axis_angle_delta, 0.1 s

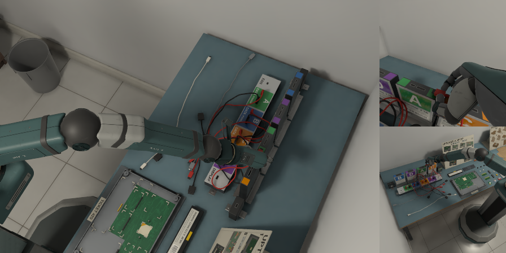R 489 -668 154, 52 -4 -85, -8 -100 0, 3, tips 19 33 107, 18 58 108, 6 45 62. Base. Camera -48 -778 1431, 38 25 -89, 42 -90 -7

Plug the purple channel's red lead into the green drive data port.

position: 0.0 0.0 -0.2; rotation: -0.71 -0.26 0.65 0.2; gripper: 0.0; thumb: 0.0 0.5 -0.2; index: 0.1 -0.6 -0.3; middle: 0.0 0.0 0.0
base: 0.0 0.0 0.0
